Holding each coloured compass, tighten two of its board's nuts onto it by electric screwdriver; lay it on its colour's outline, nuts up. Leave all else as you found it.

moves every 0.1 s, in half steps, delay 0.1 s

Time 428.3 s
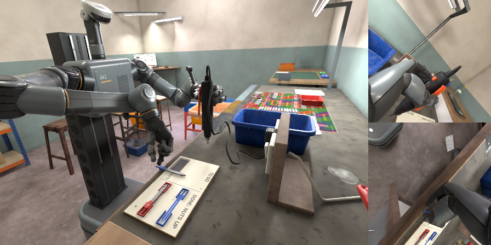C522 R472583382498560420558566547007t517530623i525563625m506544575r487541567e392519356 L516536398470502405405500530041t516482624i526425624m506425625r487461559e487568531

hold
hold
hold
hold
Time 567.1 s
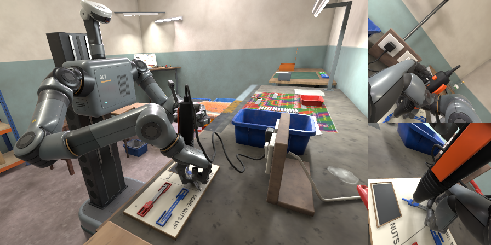C522 R502588356498600499599503511000t517534608i524553609m506545563r487539558e394559366 L499545371470500405405501530037t518480624i526425625m506426624r487463560e472578504

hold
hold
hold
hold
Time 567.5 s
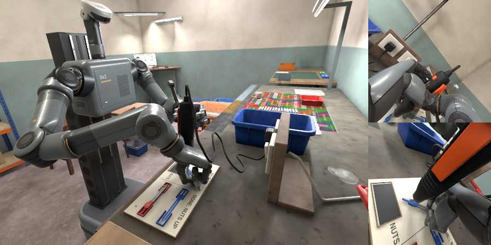C522 R502588356498600499599503511000t517534608i524553609m506545563r487539558e394559366 L499545371470500405405501530037t518480624i526425625m506426624r487463560e472578504

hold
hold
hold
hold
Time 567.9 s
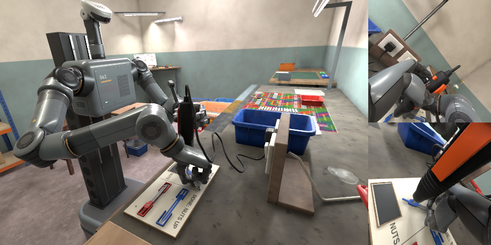C522 R502588356498600499599503511000t517534608i524553609m506545563r487539558e394559366 L499545371470500405405501530037t518480624i526425625m506426624r487463560e472578504

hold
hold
L500498500
hold
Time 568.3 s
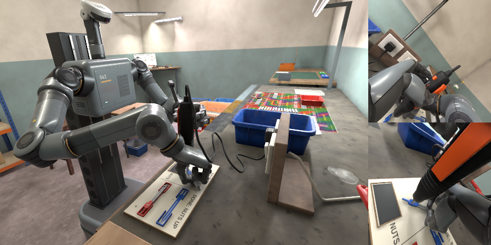C522 R502588356498600499599503511000t517534608i524553609m506545563r487539558e394559366 L499545371470500405405501530037t518480624i526425625m506426624r487463560e472578504

hold
hold
hold
hold
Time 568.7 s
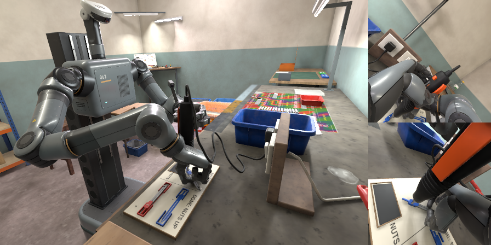C522 R502588356498600499599503511000t517534608i524553609m506545563r487539558e394559366 L499545371470500405405501530037t518480624i526425625m506426624r487463560e472578504

hold
hold
hold
hold
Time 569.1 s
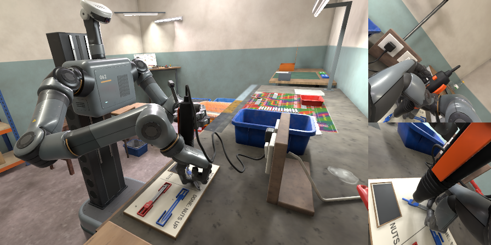C522 R502588356498600499599503511000t517534608i524553609m506545563r487539558e394559366 L499545371470500405405501530037t518480624i526425625m506426624r487463560e472578504

hold
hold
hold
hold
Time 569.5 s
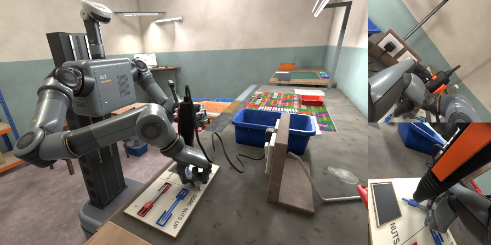C522 R502588356498600499599503511000t517534608i524553609m506545563r487539558e394559366 L499545371470500405405501530037t518480624i526425625m506426624r487463560e472578504

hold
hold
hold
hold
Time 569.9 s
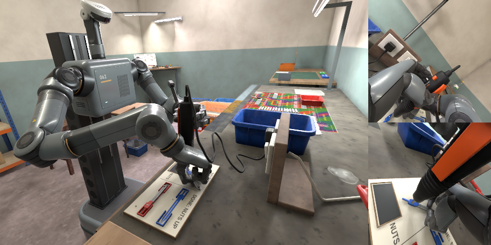C522 R502588356498600499599503511000t517534608i524553609m506545563r487539558e394559366 L499545371470500405405501530037t518480624i526425625m506426624r487463560e472578504

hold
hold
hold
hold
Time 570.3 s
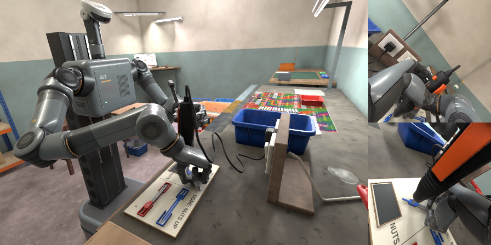C522 R502588356498600499599503511000t517534608i524553609m506545563r487539558e394559366 L499545371470500405405501530037t518480624i526425625m506426624r487463560e472578504

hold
L498498498
hold
hold
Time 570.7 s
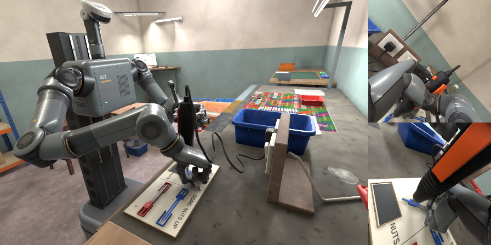C522 R502588356498600499599502511000t517534608i524553609m506545563r487539558e394559366 L499545371470500405405501530037t518480624i526425625m506426624r487463560e471578504

L500498500
hold
hold
hold
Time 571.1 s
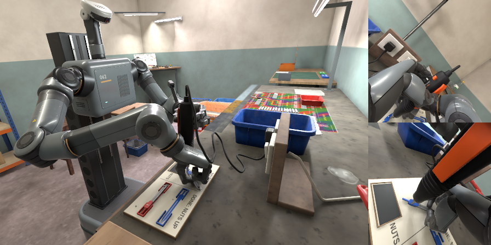C522 R502588356498600499599503511000t517534608i524553609m506545563r487539558e394559366 L499545370470500405405501530037t518480624i526425625m506426624r487463560e471578504

hold
hold
hold
hold
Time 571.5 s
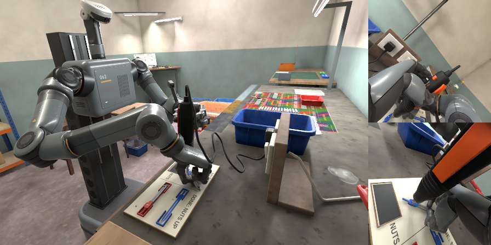C522 R502588356498600499599503511000t517534608i524553609m506545563r487539558e394559366 L499545370470500405405501530037t518480624i526425625m506426624r487463560e471578504

hold
hold
hold
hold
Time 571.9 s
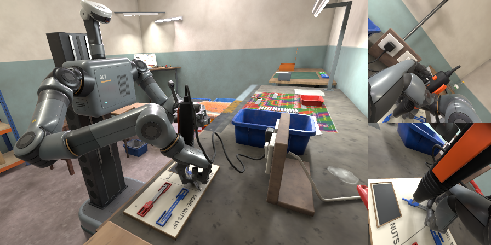C522 R502588356498600499599503511000t517534608i524553609m506545563r487539558e394559366 L499545370470500405405501530037t518480624i526425625m506426624r487463560e471578504

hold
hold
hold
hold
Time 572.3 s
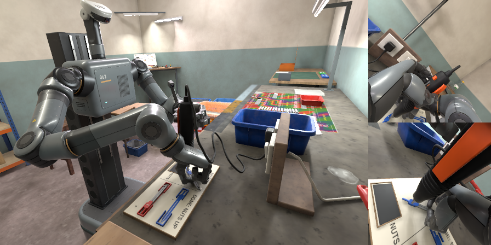C522 R502588356498600499599503511000t517534608i524553609m506545563r487539558e394559366 L499545370470500405405501530037t518480624i526425625m506426624r487463560e471578504

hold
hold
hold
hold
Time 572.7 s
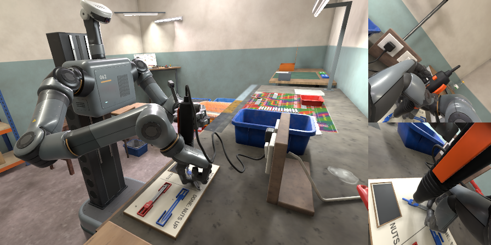C522 R502588356498600499599503511000t517534608i524553609m506545563r487539558e394559366 L499545370470500405405501530037t518480624i526425625m506426624r487463560e471578504

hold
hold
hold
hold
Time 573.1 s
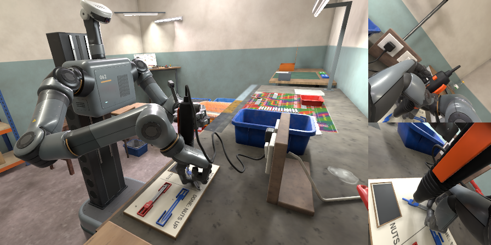C522 R502588356498600499599503511000t517534608i524553609m506545563r487539558e394559366 L499545370470500405405501530037t518480624i526425625m506426624r487463560e471578504

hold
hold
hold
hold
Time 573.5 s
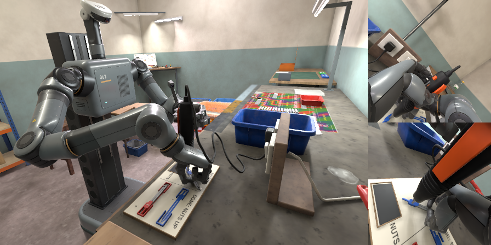C522 R502588356498600499599503511000t517534608i524553609m506545563r487539558e394559366 L499545370470500405405501530037t518480624i526425625m506426624r487463560e471578504

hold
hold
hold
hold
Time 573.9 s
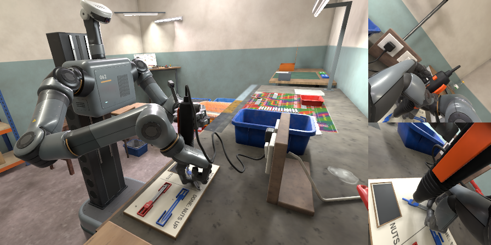C522 R502588356498600499599503511000t517534608i524553609m506545563r487539558e394559366 L499545370470500405405501530037t518480624i526425625m506426624r487463560e471578504

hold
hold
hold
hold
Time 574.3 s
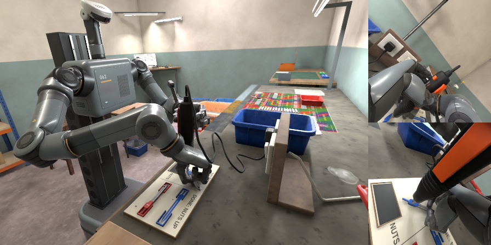C522 R502588356498600499599503511000t517534608i524553609m506545563r487539558e394559366 L499545370470500405405501530037t518480624i526425625m506426624r487463560e471578504

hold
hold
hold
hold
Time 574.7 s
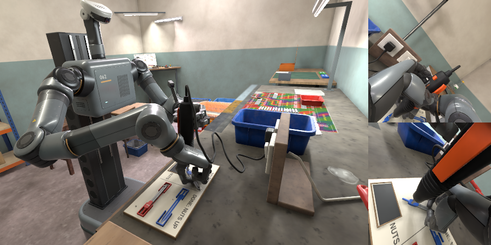C522 R502588356498600499599503511000t517534608i524553609m506545563r487539558e394559366 L499545370470500405405501530037t518480624i526425625m506426624r487463560e471578504

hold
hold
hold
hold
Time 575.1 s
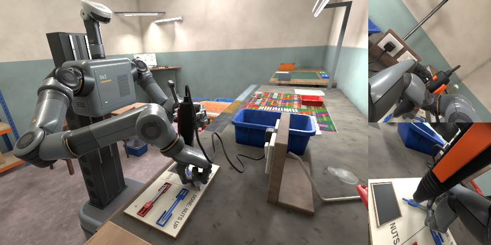C522 R502588356498600499599503511000t517534608i524553609m506545563r487539558e394559366 L499545370470500405405501530037t518480624i526425625m506426624r487463560e471578504

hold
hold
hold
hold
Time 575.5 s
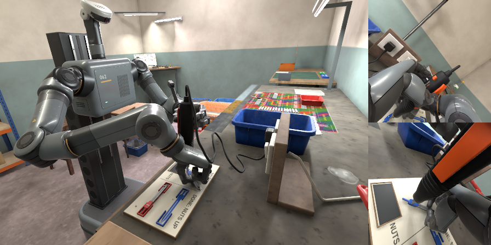C522 R502588356498600499599503511000t517534608i524553609m506545563r487539558e394559366 L499545370470500405405501530037t518480624i526425625m506426624r487463560e471578504

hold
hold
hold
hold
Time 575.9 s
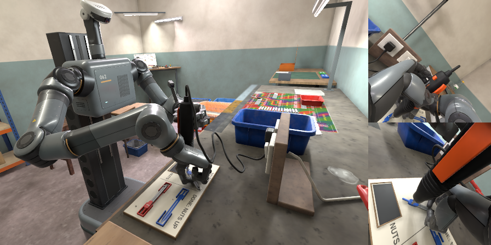C522 R502588356498600499599503511000t517534608i524553609m506545563r487539558e394559366 L499545370470500405405501530037t518480624i526425625m506426624r487463560e471578504

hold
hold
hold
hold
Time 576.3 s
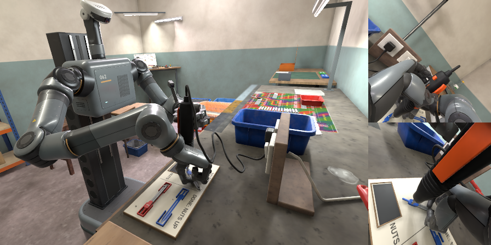C522 R502588356498600499599503511000t517534608i524553609m506545563r487539558e394559366 L499545370470500405405501530037t518480624i526425625m506426624r487463560e471578504

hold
L500498500
hold
hold
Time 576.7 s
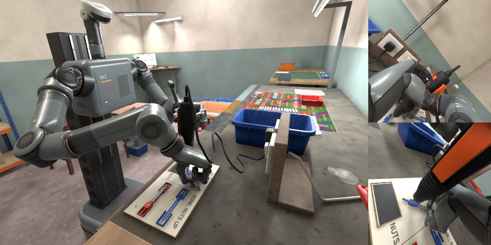C522 R502588356498600499599503511000t517534608i524553609m506545563r487539558e394559366 L499545370470500405405501530037t518480624i526425625m506426624r487463560e471578504

hold
hold
hold
hold
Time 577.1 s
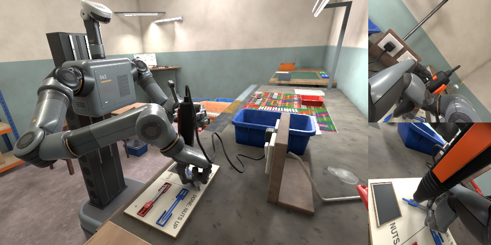C522 R502588356498600499599503511000t517534608i524553609m506545563r487539558e394559366 L499545370470500405405501530037t518480624i526425625m506426624r487463560e471578504

hold
hold
hold
hold
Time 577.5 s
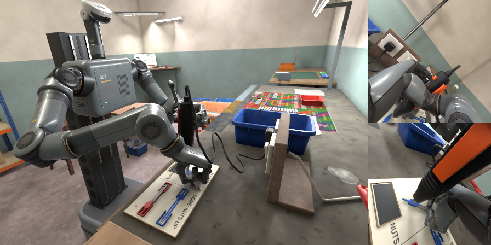C522 R502588356498600499599503511000t517534608i524553609m506545563r487539558e394559366 L499545370470500405405501530037t518480624i526425625m506426624r487463560e471578504

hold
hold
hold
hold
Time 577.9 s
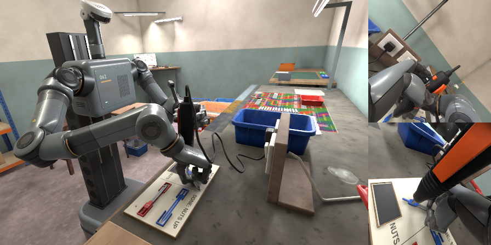C522 R502588356498600499599503511000t517534608i524553609m506545563r487539558e394559366 L499545370470500405405501530037t518480624i526425625m506426624r487463560e471578504

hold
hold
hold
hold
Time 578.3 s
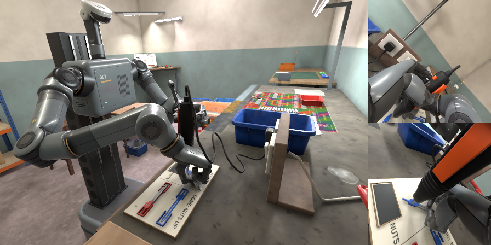C522 R502588356498600499599503511000t517534608i524553609m506545563r487539558e394559366 L499545370470500405405501530037t518480624i526425625m506426624r487463560e471578504

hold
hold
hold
L500500500
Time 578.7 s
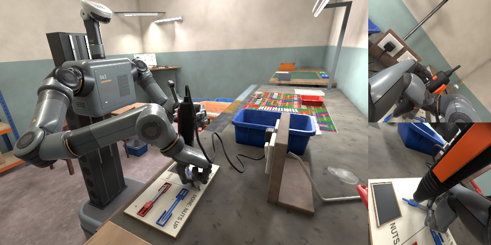C522 R502588356498600499599503511000t517534608i524553609m506545563r487539558e394559366 L499545370470500405405501530037t518480624i526425625m506426624r487463560e471578504

hold
hold
hold
R500500500
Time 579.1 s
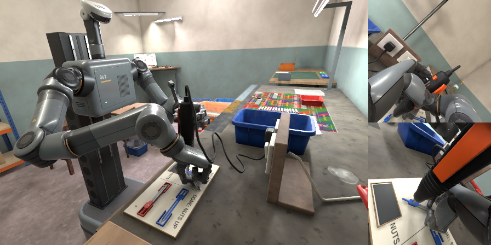C522 R502588356498600499599503511000t517534608i524553609m506545563r487539558e394559366 L499545370470500405405501530038t518480624i526425625m506426624r487463560e471578504

hold
hold
hold
hold
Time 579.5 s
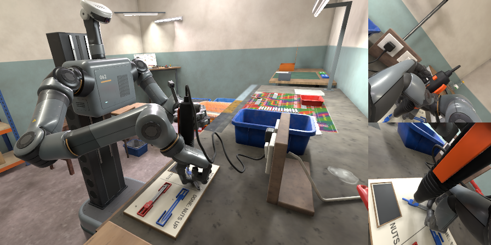C522 R502588356498600499599503511000t517534608i524553609m506545563r487539558e394559366 L499545370470500405405501530037t518480624i526425625m506426624r487463560e471578503

hold
hold
hold
hold
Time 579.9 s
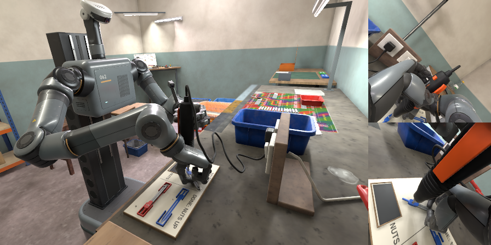C522 R502588356498600499599503511000t517534608i524553609m506545563r487539558e394559366 L499545370470500405405501530037t518480624i526425625m506426624r487463560e471578503

hold
hold
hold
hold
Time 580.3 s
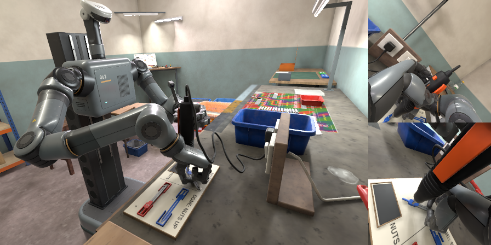C522 R502588356498600499599502511000t517534608i524553609m506545563r487539558e394559366 L499545370470500405405501530037t518480624i526425625m506426624r487463560e471578503

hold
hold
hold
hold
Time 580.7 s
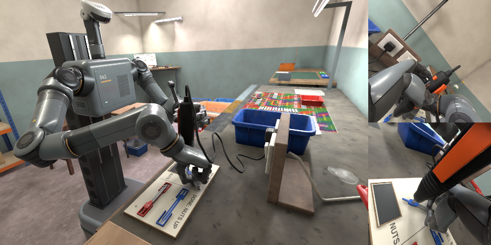C522 R502588356498600499599502511000t516534608i524553609m506545563r487539558e394559366 L499545370470500405405501530037t518480624i526425625m506426624r487463560e471578503

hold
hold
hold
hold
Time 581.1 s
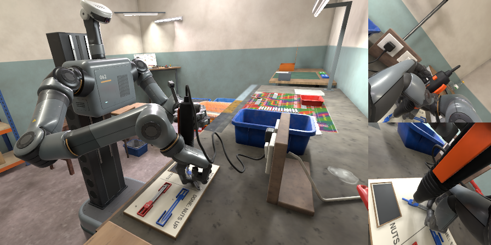C522 R502588356498600499599502511000t516534608i524553609m506545563r487539558e394559366 L499545370470500405405501530037t518480624i526425625m506426624r487463560e471578503

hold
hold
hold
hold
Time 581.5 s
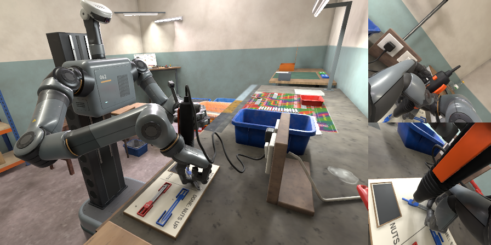C522 R502588356498600499599502511000t516534608i524553609m506545563r487539558e394559366 L499545370470500405405501530037t518480624i526425625m506426624r487463560e471578503

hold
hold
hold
L500498502
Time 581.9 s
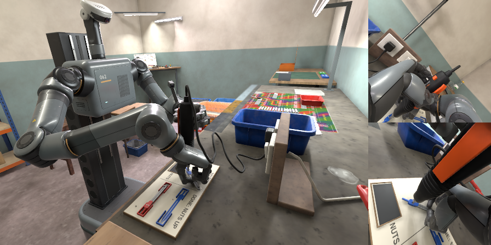C522 R502588356498600499599502511000t516534608i524553609m506545563r487539558e394559366 L499545370470500405405501530037t518480624i526425625m506426624r487463560e471578503

hold
L500498500
hold
hold
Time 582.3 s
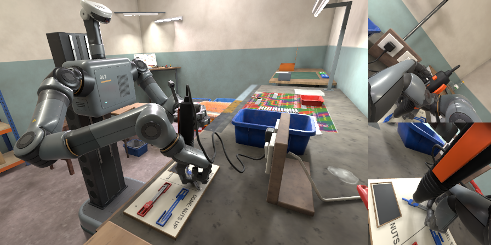C522 R502588356498600499599502511000t516534608i524553609m506545563r487539558e394559366 L499545370470500405405501530037t518480624i526425625m506426624r487463560e471578504

hold
hold
hold
hold
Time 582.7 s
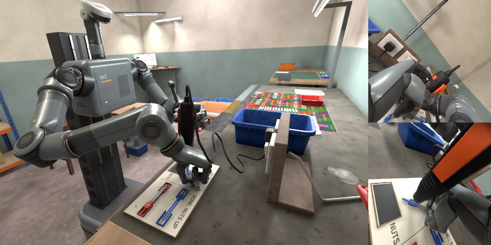C522 R502588356498600499599502511000t516534608i524553609m506545563r487539558e394559366 L499545370470500405405501530037t518480624i526425625m506426624r487463560e471578504

hold
hold
hold
hold
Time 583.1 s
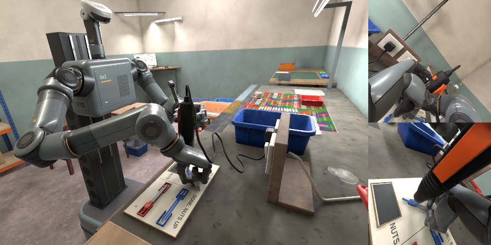C522 R502588356498600499599502511000t516534608i524553609m506545563r487539558e394559365 L499545370470500405405501530037t518480624i526425625m506426624r487463560e471578504

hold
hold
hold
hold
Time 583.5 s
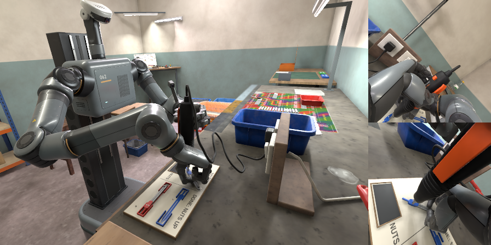C522 R502588356498600499599503511000t516534608i524553609m506545563r487539558e394559365 L499545370470500405405501530037t518480624i526425625m506426624r487463560e471578504

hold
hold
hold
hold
